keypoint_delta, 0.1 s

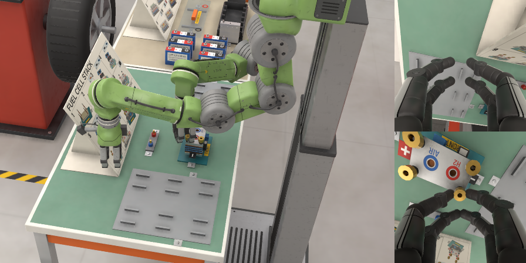R 13 1204 1291, 0 100 0, 29 0 -96, 14, tips 18 -15 147, 18 15 146, -18 6 143, -18 -6 143. L -197 1167 1141, 0 100 0, -5 0 100, 17, tips 18 17 147, 18 -16 147, -18 -16 147, -18 16 147. Base. Camera 1296, 3 67 74, 100 -5 0

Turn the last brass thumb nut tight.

R499501508515499487487500514t500513495i500484494m500493497r500507497 L500500500500500504500500495t500500500i500500500m500500500r500500500
